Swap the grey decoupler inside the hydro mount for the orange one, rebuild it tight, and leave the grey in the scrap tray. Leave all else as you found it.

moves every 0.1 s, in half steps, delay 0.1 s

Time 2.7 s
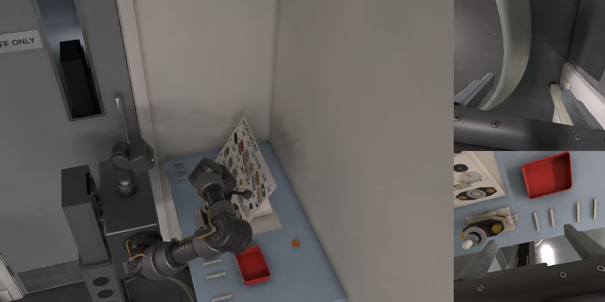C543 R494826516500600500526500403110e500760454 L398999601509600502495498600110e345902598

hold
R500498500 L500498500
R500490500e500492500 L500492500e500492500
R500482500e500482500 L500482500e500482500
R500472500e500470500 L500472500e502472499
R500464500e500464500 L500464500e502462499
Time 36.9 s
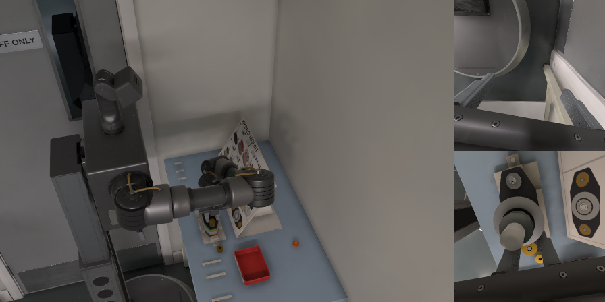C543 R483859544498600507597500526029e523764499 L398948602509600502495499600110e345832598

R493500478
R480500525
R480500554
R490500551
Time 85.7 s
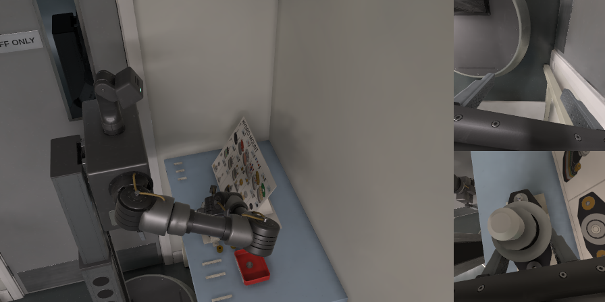C543 R480865552487587548597500526058e523783469 L398948601509600502495498600110e345832598

hold
R500502500
R500506500
R500506500
R500502500500500500512
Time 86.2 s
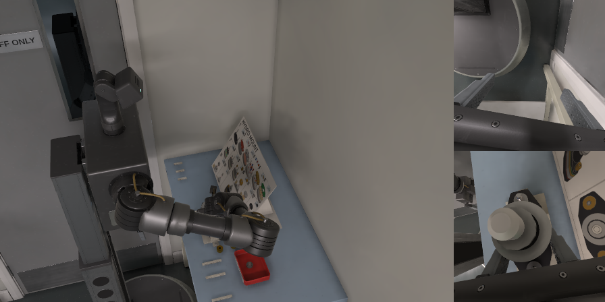C543 R480866552487587548596500526058e523784469 L398948601509600502495498600110e345832598

hold
hold
hold
R503498493497500499500
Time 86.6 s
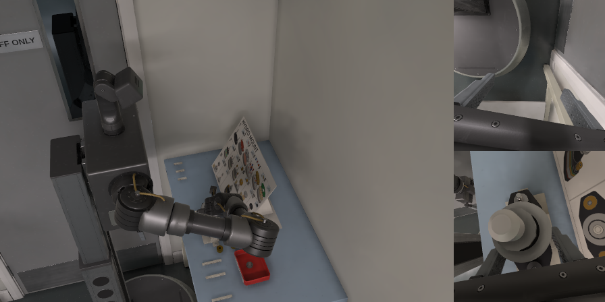C543 R480866552487587548596500526070e523784469 L398948601509600502495498600110e345832598

R512476464491500497500
R526456433480500494490
R544468424471500492500e519412507
R557496434463500491480
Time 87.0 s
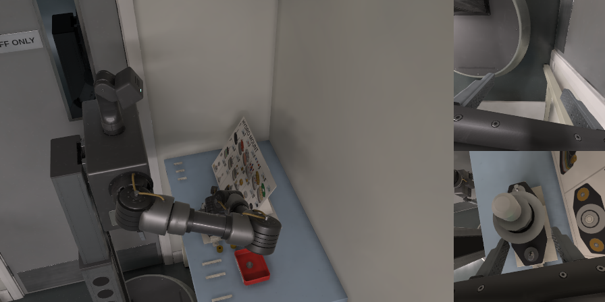C543 R483862545489590542597500526070e525777468 L398948601509600502495498600110e345832598

R565516446460500490500
R567524452457500489486
R568528454457500489500
R562526455462500489500
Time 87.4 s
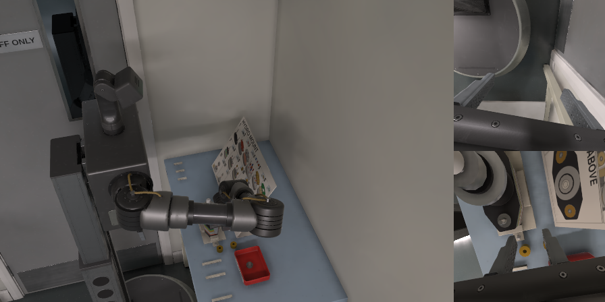C543 R495863534495598518597500526040e527765475 L398948601509600502495498600110e345832598

R541516471476502492500
R517506486
R503500498497500499500
hold
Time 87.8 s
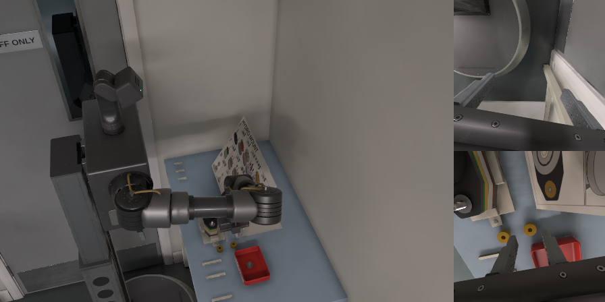C543 R503866528500600500597500525040e527763482 L398948601509600502495498600110e345832598

R500500500
hold
R499516498500500500494
R501542497
R501558497
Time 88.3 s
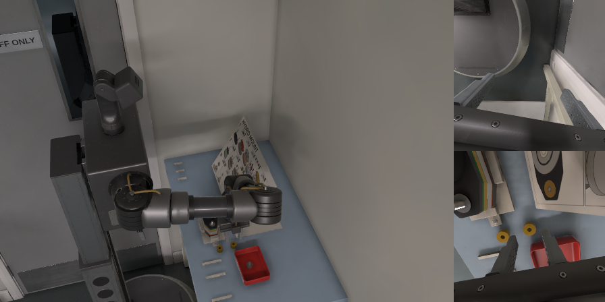C543 R504867528500600500597500526040e527764482 L398948601509600502495498600110e345832598

R502554499e493540507
R500538500e495522508
Re498510504
hold
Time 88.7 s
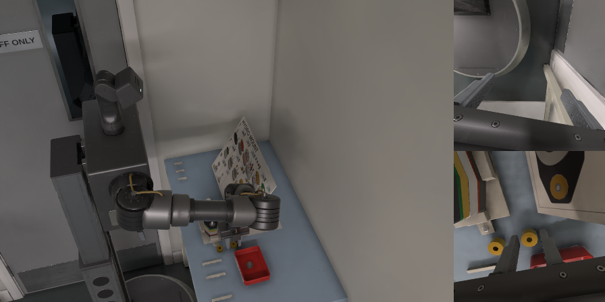C543 R504878527500600500597500526034e525772483 L398948601509600502495498600110e345832598

hold
R500500500500500500479
hold
R500500500
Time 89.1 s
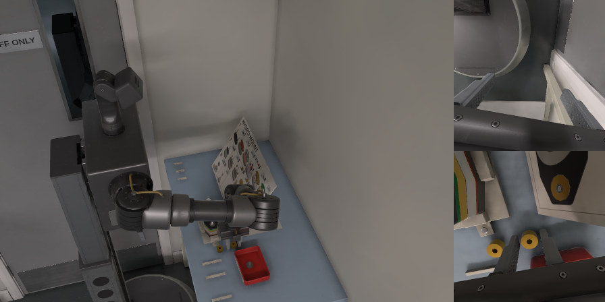C543 R504878527500600500597500526033e525772483 L398948601509600502495498600110e345832598

hold
hold
hold
R496478500500498500500
R488440503500492500500
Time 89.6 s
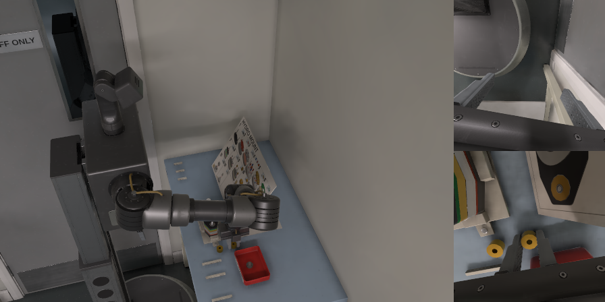C543 R504878527500600500597500526023e525772483 L398948601509600502495498600110e345832598

R475410509500484500500
R458406516500474500500
R445410522498466501500e497430547
R441414524498462501500e493426555 Le501500502
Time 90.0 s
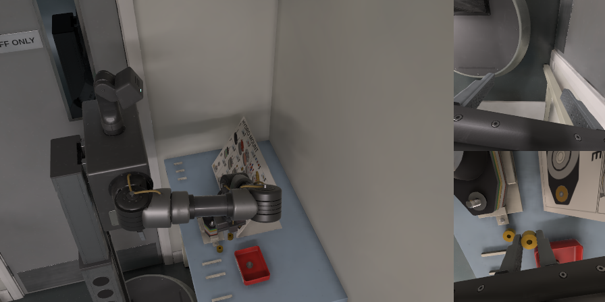C543 R499863529500600501593500536023e526761485 L398948601509600502495498600110e345832598

R441416526498464501500e485428562
R442422535500466500500e480434565
R452448540500474500500e479454564
R471488543
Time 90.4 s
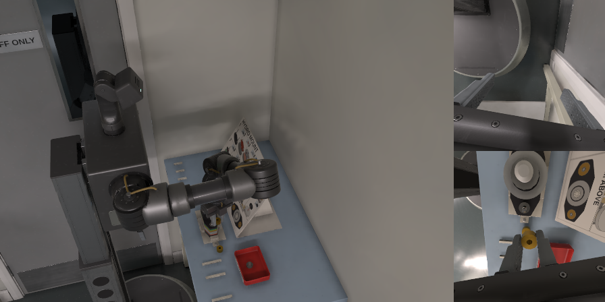C543 R487846534500600500581500558023e524747497 L398948601509600502495498600110e345833598

R486514533
R496512519
hold
hold
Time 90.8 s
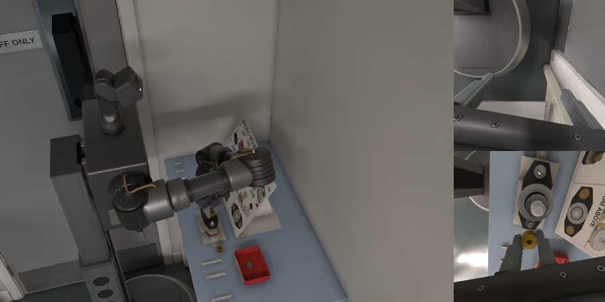C543 R483846541500600500578500563023e521746505 L398948601509600502495498600110e345832598

hold
R500518500
R502536499
R502546499
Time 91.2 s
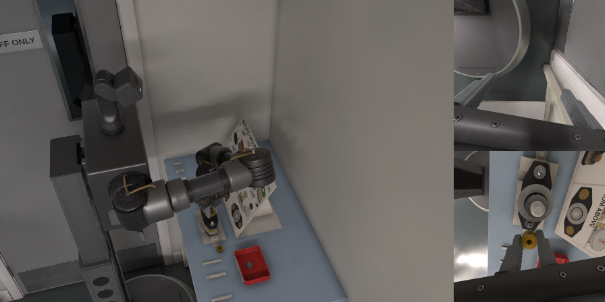C543 R483847541500600500578500563023e521747505 L398948601509600502495498600110e345832598

R502542499
R499526498
hold
R498500501
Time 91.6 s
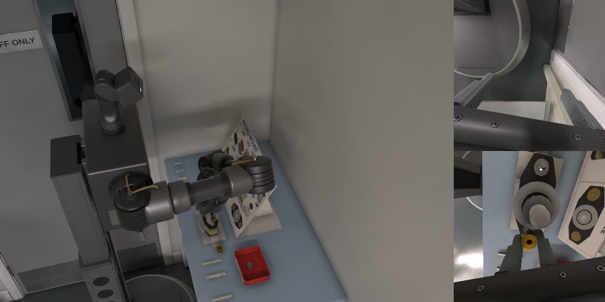C543 R483855541500600500578500563023e522755505 L398948601509600502495498600110e345832598

hold
hold
R500502500
R500504500
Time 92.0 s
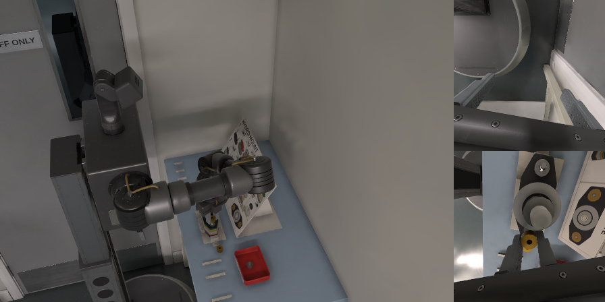C543 R483855541500600500578500563023e522755505 L398948601509600502495498600110e345832598

R500508500
R501510502
hold
R500502500
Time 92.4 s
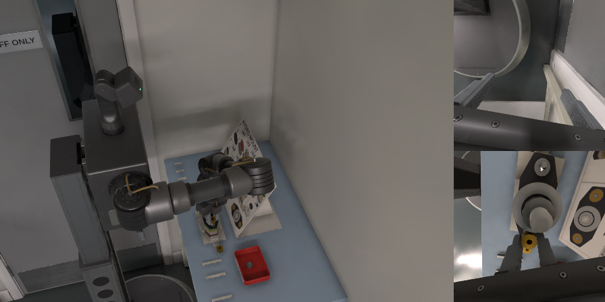C543 R483857541500600500578500563023e522756505 L398948601509600502495498600110e345832598

hold
hold
R499510498
R499518498500508500500
R500516500500546500500
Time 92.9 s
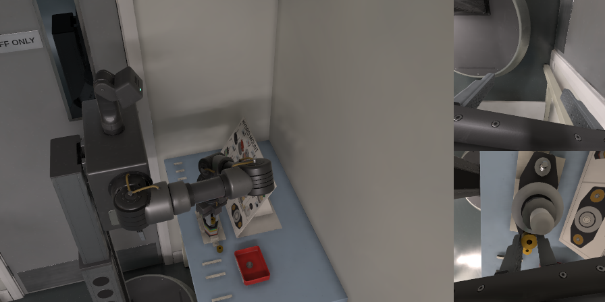C543 R483858541500600500578500562023e521757505 L398948601509600502495498600110e345832598

R500506500500580500510
R500502500500568500506e501508497
hold
hold
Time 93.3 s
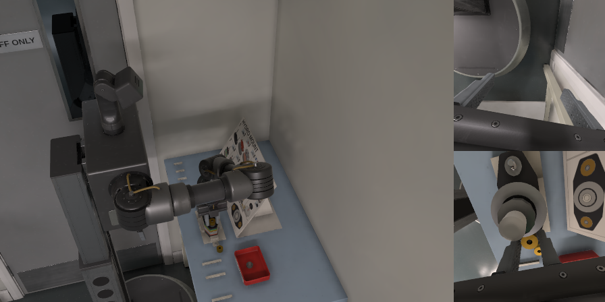C543 R483859541500600500596500526033e522761505 L398948601509600502495498600110e345832598

R500500500500500500500
hold
R501498497
R505498485508500502500
R509496480515500505500
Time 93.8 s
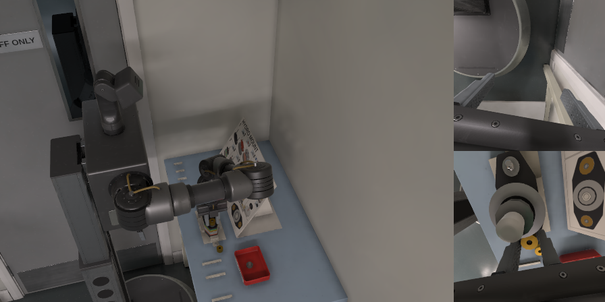C543 R483859541500600500597500526029e522760505 L398948601509600502495498600110e345832598

R504498507514500503500
R496498541
R483500544
R481500519500500500500
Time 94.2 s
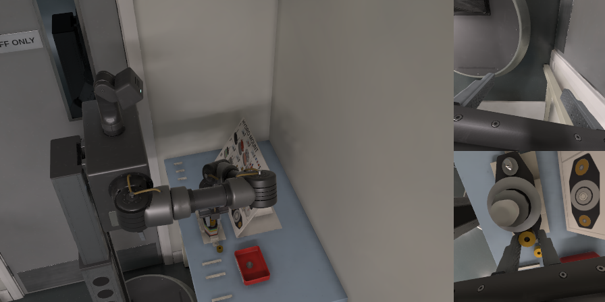C543 R484859542498600508597500526029e523762499 L398948601509600502495498600110e345832598

R494500476
R511500443e514496452
R518500448e512492456
R517500482
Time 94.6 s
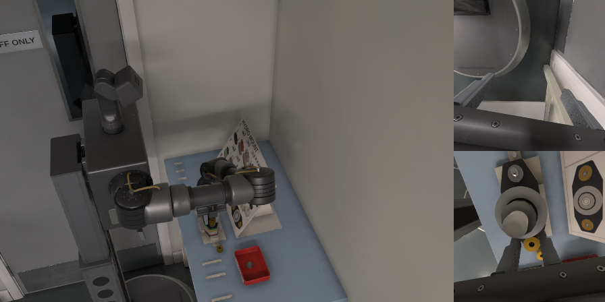C543 R483859541498600508597499526029e524762498 L398948602509600502495499600110e345832598

R505498530
R490500559
R481500548
R482500512
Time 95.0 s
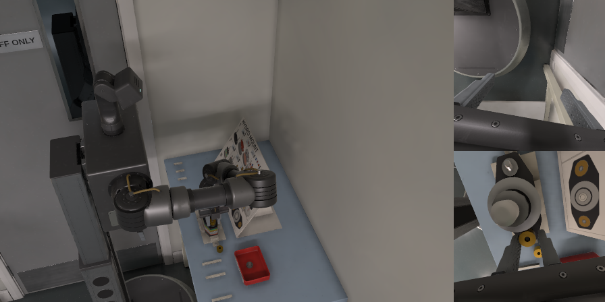C543 R484859543498600508597500526029e523761499 L398948601509600502495498600110e345832598

R495500467
R511500443
R517500453
R515500486
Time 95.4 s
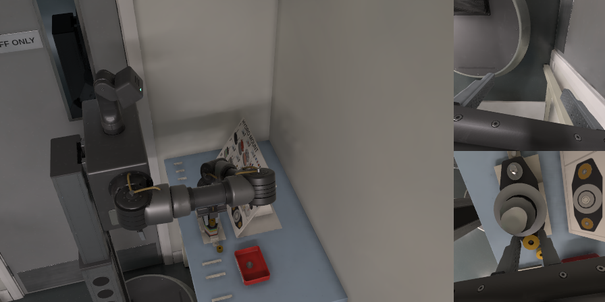C543 R483859540498600508597500526029e524762498 L398948601509600502495498600110e345832598

R505500530
R491500556e486494552
R482500545
R483500514
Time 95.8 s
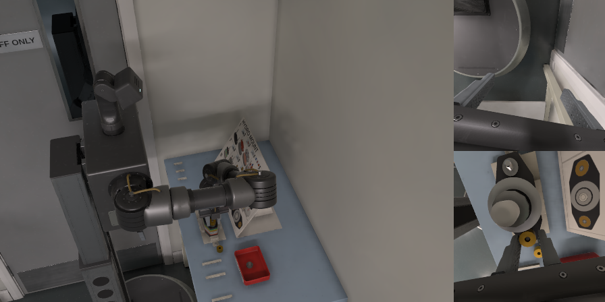C543 R484859542498600508597500526029e523762499 L398948601509600502495498600110e345832598

R494500468
R509500444
R517500453
R516500485
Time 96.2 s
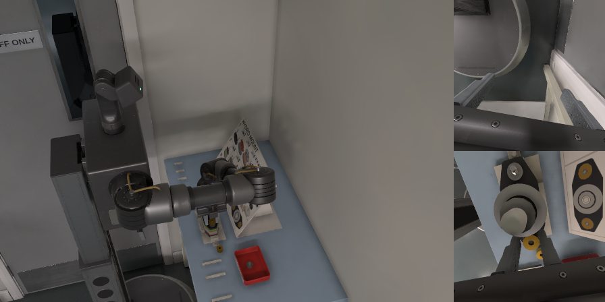C543 R483859540498600508597500526029e524761498 L398948602509600502495499600110e345832598

R506498527
R490498554
R480500546
R481500515
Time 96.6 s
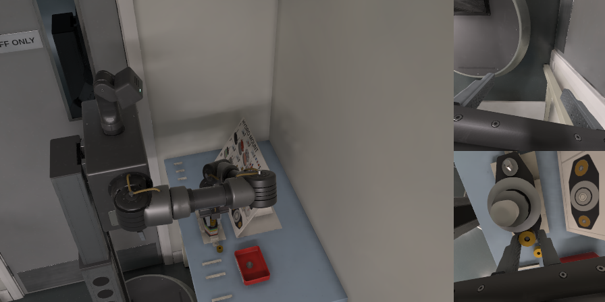C543 R484859542498600507597500526029e523762499 L398948601509600502495498600110e345832598

R495500470
R511500443
R518500450
R516500485
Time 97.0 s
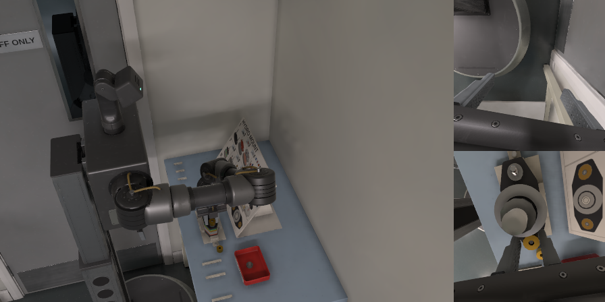C543 R483859540499600508597499526030e524762498 L398948602509600502495499600110e345832598

R505500530e495492522
R491500556
R482500545
R483500514
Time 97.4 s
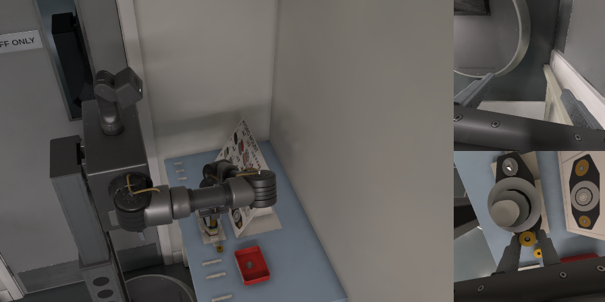C543 R484859542498600507597500526029e523761499 L398948601509600502495498600110e345832598

R498500471
R516500444
R517500453
hold
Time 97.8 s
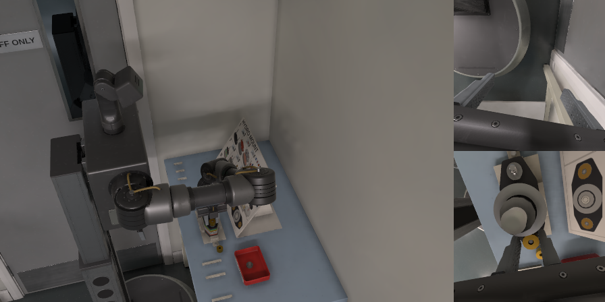C543 R483859540498600507597500526029e524762498 L398948601509600502495498600110e345832598

R500498500
hold
hold
R506500501
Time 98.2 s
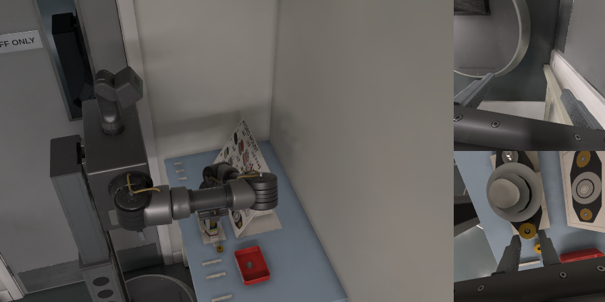C543 R484859538498600508597500526029e525762495 L398948601509600502495498600110e345832598

R509500506
R500500533
R487500554
R480500546
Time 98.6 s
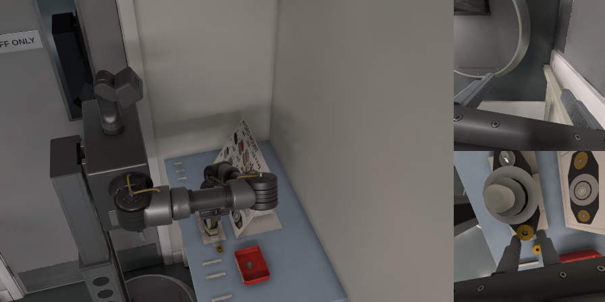C543 R485859539498600508597500526030e524762496 L398948601509600502495498600110e345832598

R482500516
R495500470e505496485
R511500443
R518500450
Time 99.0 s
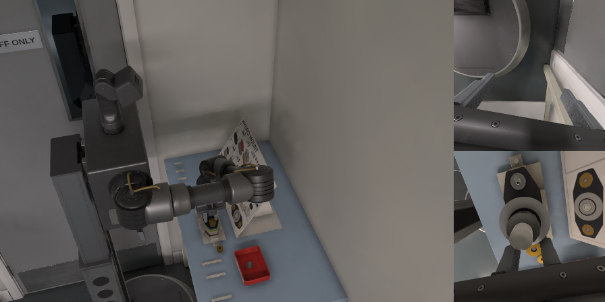C543 R482859544498600508597499526030e523762501 L398948602509600502495499600110e345832598

R516500485
R504500528
R491500556
R480500546
